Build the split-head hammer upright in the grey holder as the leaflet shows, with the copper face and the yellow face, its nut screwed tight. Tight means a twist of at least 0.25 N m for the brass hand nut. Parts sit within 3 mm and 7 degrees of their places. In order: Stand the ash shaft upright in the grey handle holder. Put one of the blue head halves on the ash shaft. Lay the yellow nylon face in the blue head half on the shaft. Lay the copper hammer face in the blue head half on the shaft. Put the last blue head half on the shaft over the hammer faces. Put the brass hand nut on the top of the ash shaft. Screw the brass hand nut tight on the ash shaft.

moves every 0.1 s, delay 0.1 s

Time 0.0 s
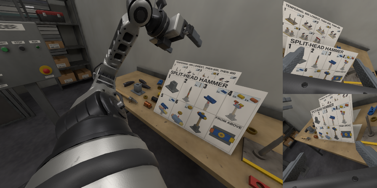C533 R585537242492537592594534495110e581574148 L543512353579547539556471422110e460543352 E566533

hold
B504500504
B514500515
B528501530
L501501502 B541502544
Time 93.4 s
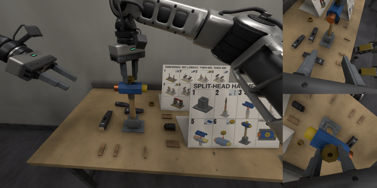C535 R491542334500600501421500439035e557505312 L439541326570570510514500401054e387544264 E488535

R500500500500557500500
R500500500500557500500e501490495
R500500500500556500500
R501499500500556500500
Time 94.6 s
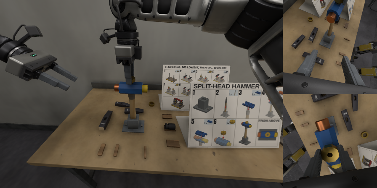C535 R491542334500600500524500597035e557495306 L439541326570570510514500401054e387544264 E488535

R501500499499556500500
R500500499499556500500
R500500499499557500500
R500500499500557500500e496487491
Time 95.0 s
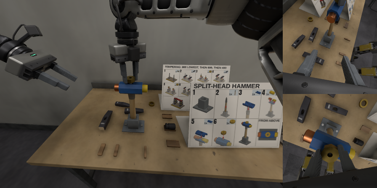C535 R491542334500600500588500547035e556490303 L439541326570570510514500401054e387544264 E488535

R500500499500556500500
R500500499499556500500
R500500499499557500500
R500500499500557500500e493487488
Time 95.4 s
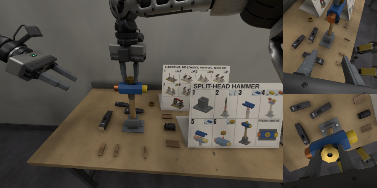C535 R491543334500600500594500467035e554486300 L439541326570570510514500401054e387544264 E488535

R500500499500556500500
R500500500500556500500e494492492
R500500500500554500500
R500500500499540500500e497497497
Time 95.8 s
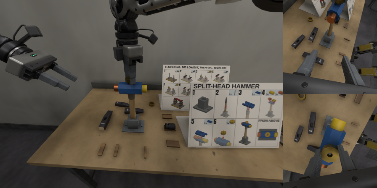C535 R491543334500600500539501408035e552481296 L439541326570570510514500401054e387544264 E488535

R500500500500524500515
R500500500500511500513
R500500499499504500500
R500500500
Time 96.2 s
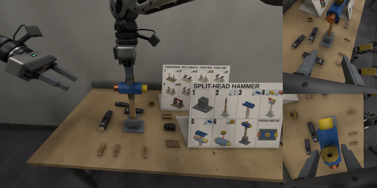C535 R491543334500600501498501400048e551480294 L439541326570570510514500401054e387544264 E488535

R500500500500500500500
R500500500
hold
hold
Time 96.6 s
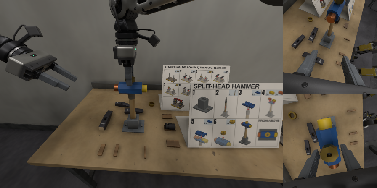C535 R491543334500600500497500400048e551480294 L439541326570570510514500401054e387544264 E488535

hold
hold
hold
R500501500
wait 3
R500500500500497500500
R500500500500491500500
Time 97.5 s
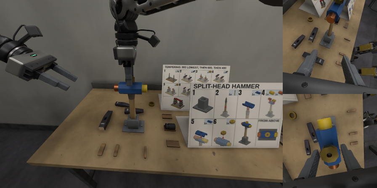C535 R491543334500600500498500400048e551480294 L439541326570570510514500401054e387544264 E488535

R500500500500473500500
R500500500500455500500
R500500500500446500500
R500500501500444500500
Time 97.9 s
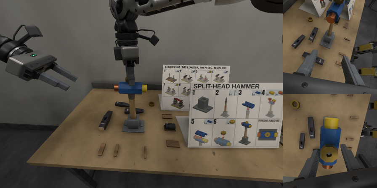C535 R491543334500600500535500406048e552482297 L439541326570570510514500401054e387544264 E488535

R500500501500444500500
R500500500500444500500
R500500500500444500500e504509507
R500500500500443500500
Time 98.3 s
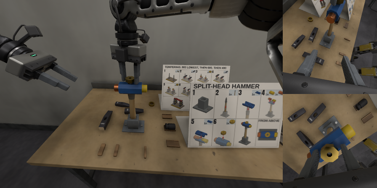C535 R491543334500600500592500462048e555488302 L439541326570570510514500401054e387544264 E488535

R500500500500443500500
R500500500500444500500
R500500500501444500500
R500500500500444500500
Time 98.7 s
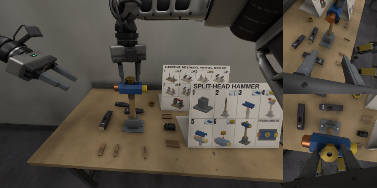C535 R491543334500600499591500542048e556492305 L439541326570570510514500401054e387544264 E488535

R500500500500443500500e502508505
R500500500500443500500
R500500500500444500500
R500501500500444500500
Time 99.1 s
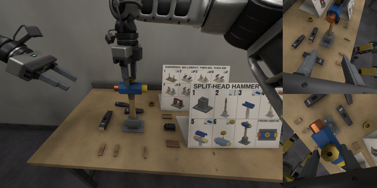C535 R491543334500600500529500596048e557496307 L439541326570570510514500401054e387544264 E488535

R500501500500444500500
R500500500500443500500
R500500500500443500500e500506503
R500500500500444500500
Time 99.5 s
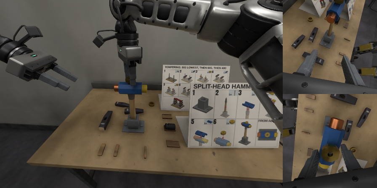C535 R491543334500600500449500586048e557501310 L439541326570570510514500401054e387544264 E488535

R500500500500444500500
R500500500500444500500
R500500500500443500500
R500500500500443500500
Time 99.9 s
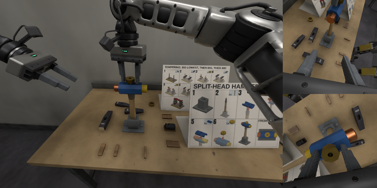C535 R491543334500600500402500521048e557504311 L439541326570570510514500401054e387544264 E488535

R500500500500444500500e499505502
R500500500500447500500
R500500500500464500500
R500500500500483500460
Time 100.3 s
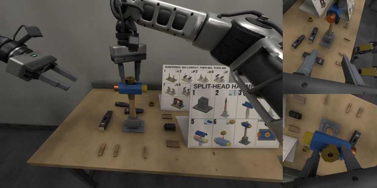C535 R491543334500600500418500443048e557507312 L439541326570570510514500401054e387544264 E488535

R500500500501494499460
R500500499500498499463
R500500500500500500500
hold
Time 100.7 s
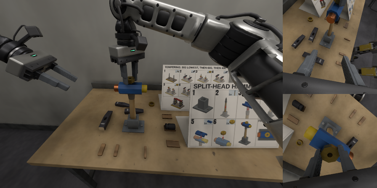C535 R491543334500600500428500431035e557508313 L439541326570570510514500401054e387544264 E488535

hold
hold
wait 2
R500500500500514500500
R500500500500529500500
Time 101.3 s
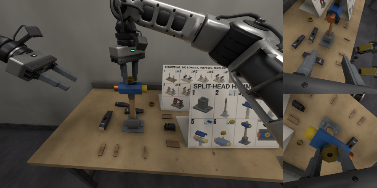C535 R491543334500600500428500431035e557508313 L439541326570570510514500401054e387544264 E488535

R500500500500543500500
R500500500500551500500
R500501500500555500500e502491496
R500501500500556500500
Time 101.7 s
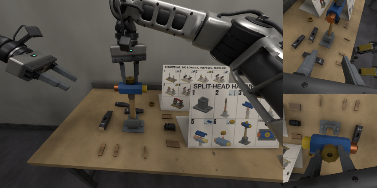C535 R491543334500600500402500481035e557506312 L439541326570570510514500401054e387544264 E488535

R501501500500557500500
R501501500500557500500
R500501500500557500500
R500501500500557500500e499490495
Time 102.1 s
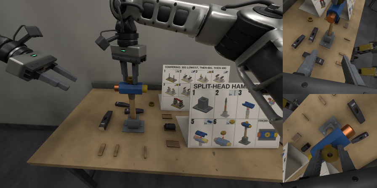C535 R491543334500600500420500560035e558502311 L439541326570570510514500401054e387544264 E488535

R500501500499556500500
R501501500499556500500
R500501500500557500500
R500501499500557500500e499489494
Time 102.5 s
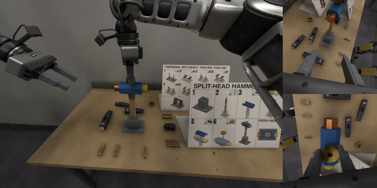C535 R491543334500600500490500599035e557499309 L439541326570570510514500401054e387544264 E488535

R500501499499556500500
R501501500499556500500
R500501499499556500500
R500501499499557500500e498488493
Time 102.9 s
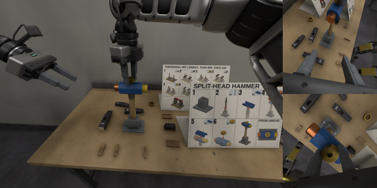C535 R491543334500600500567500575035e557494306 L439541326570570510514500401054e387544264 E488535

R500501499499557500500
R500501499500556500500
R500501499500556500500
R500501499500557500500
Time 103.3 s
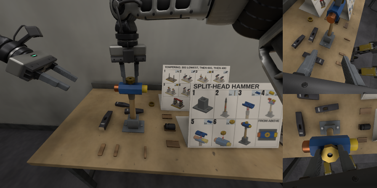C535 R491543334500600500600500501035e556490303 L439541326570570510514500401054e387544264 E488535

R500501499500557500500
R500501500499556500500e494488489
R500501500499556500500
R500501500500555500500
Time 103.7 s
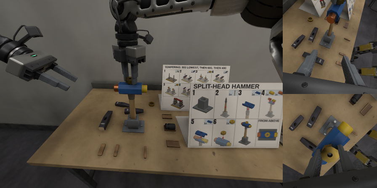C535 R491543334500600500568500427035e554485299 L439541326570570510514500401054e386544264 E488535

R500501500500547500500
R500500500500537500515
R500500500500521500513
R500500500500508500500
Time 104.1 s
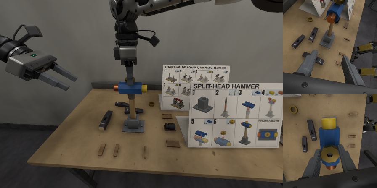C535 R491543334500600500506500400049e551481296 L439541326570570510514500401054e387544264 E488535

hold
hold
hold
hold
R500500500500497500500
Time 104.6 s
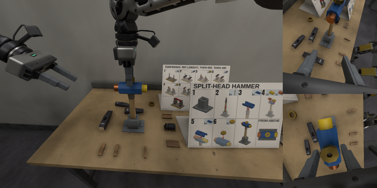C535 R491543334500600500499500400048e551481295 L439541326570570510514500401054e387544264 E488535

R500500500500491500500
R500500500500473500500
R500500500500455500500
R500500500500446500500
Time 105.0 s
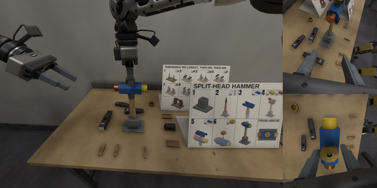C535 R491543334500600500526500403048e552482296 L439541326570570510514500401054e387544264 E488535

R500500500500444500500
R500500500500443500500e504510508
R500500500500443500500
R500500500500444500500
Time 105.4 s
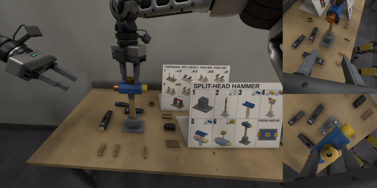C535 R491543334500600500589500454048e555486301 L439541326570570510514500401054e387544264 E488535

R500500500500444500500
R501501500500444500500
R500501500500443500500
R500500500500443500500e502508506
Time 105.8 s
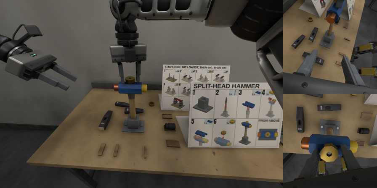C535 R491543334500600500594500534048e556492304 L439541326570570510514500401054e387544264 E488535

R500500500500444500500
R500500500500444500500
R500500500500444500500
R500500500500444501500
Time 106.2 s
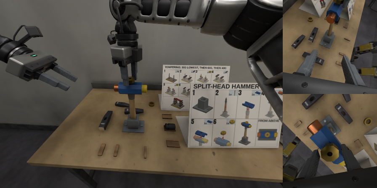C535 R491543334500600500538500592048e557496307 L439541326570570510514500401054e387544264 E488535

R500500500500443500500e501508504
R500500500500443500500
R499500500500444500500
R500501500500444500500
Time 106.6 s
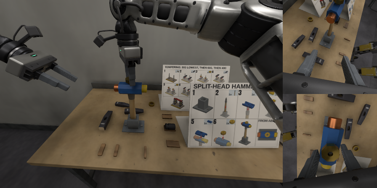C535 R491543334500600500457500591048e557500309 L439541326570570510514500401054e387544264 E488535

R500501500500443500500
R500500500500443500500e500506502
R500500500500444500500
R500499500500444500500
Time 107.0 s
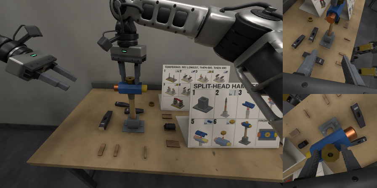C535 R491543334500600500404500530048e557503311 L439541326570570510514500401054e387544264 E488535

R500500500500444500500
R500500500500443500500
R500500500500447500500
R500500500500464500500
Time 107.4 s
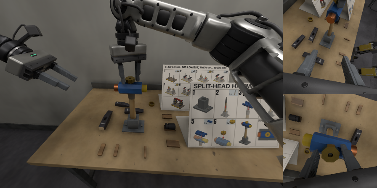C535 R491543334500600500414500450048e557507312 L439541326570570510514500401054e387544264 E488535

R500501500500483500460
R500501500500494500460
R500500500500498500464
Re501496499
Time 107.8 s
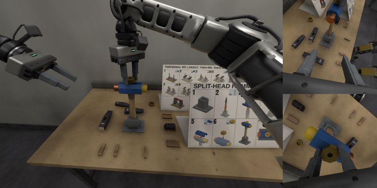C535 R491543334500600500429500430036e557508313 L439541326570570510514500401054e387544264 E488535

hold
hold
hold
R500500500500503500500
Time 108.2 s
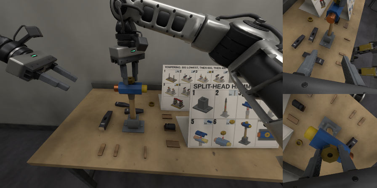C535 R491543334500600500429500430036e557508313 L439541326570570510514500401054e387544264 E488535

R500500500500509500500
R500500500500527500500
R500500500500545500500
R500500500500554500500
